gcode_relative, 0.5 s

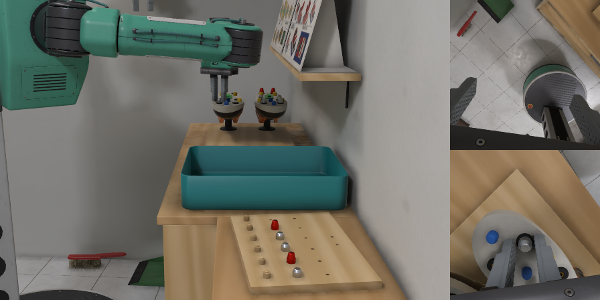R 587 -85 164, -1 0 -100, -41 91 0, 23. L 552 373 437, 0 0 -100, 0 -100 0, 110. Base. Camera -349 -1546 431, 53 81 -24, 84 -55 0

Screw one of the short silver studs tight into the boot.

T1 G91 G1 X-0.3 Y-0.3 Z0.2 A0.2 B-0.1 C-0.1 S0.0
